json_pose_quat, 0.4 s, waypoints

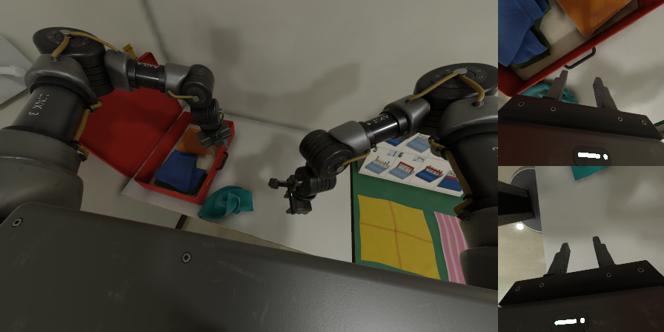R 339 -90 930, 3 10 -99, 98 21 5, 44. L 512 204 961, 13 0 -99, 64 -76 9, 49. Base. Head 10 58. Camera 118 12 1500, 52 9 -85, 17 -98 0
{"right": {"position": [0.339, -0.090, 0.930], "rotation": [0.021, -0.628, -0.776, -0.050], "gripper": 0.044}, "left": {"position": [0.512, 0.204, 0.961], "rotation": [0.023, 0.936, 0.345, 0.062], "gripper": 0.049}, "base": [0.000, 0.000, 0.000], "head": [0.175, 1.013]}

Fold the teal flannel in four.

{"right": {"position": [0.337, -0.081, 0.914], "rotation": [0.042, -0.621, -0.780, -0.062]}, "left": {"position": [0.435, 0.181, 0.955], "rotation": [0.025, 0.834, 0.550, 0.017]}}
